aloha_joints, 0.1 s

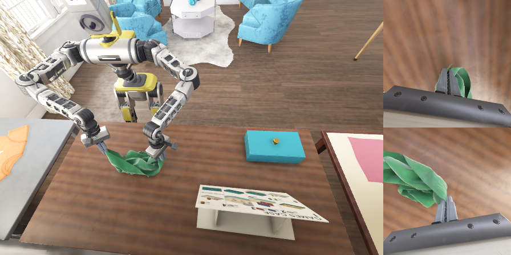R joints 96 12 -107 84 81 -63 39, 524 11 934, 31 11 -94, 58 -81 10, 2. L joints 88 48 -99 80 87 -75 94, 533 301 909, 10 2 -100, 87 -48 8, 3. Torso joints 427. Base. Camera 879 511 1674, -57 -9 -82, -7 100 -6
[1.538, 0.841, -1.732, 1.401, 1.512, -1.312, 1.647, 0.03, 1.671, 0.213, -1.870, 1.461, 1.415, -1.104, 0.678, 0.02, 0.427, 0.000, 0.000, 0.000]

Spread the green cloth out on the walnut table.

[1.623, 0.957, -1.719, 1.643, 1.480, -1.351, 1.597, 0.02, 1.802, 0.337, -1.874, 1.695, 1.438, -1.138, 0.629, 0.01, 0.427, 0.000, 0.000, 0.000]
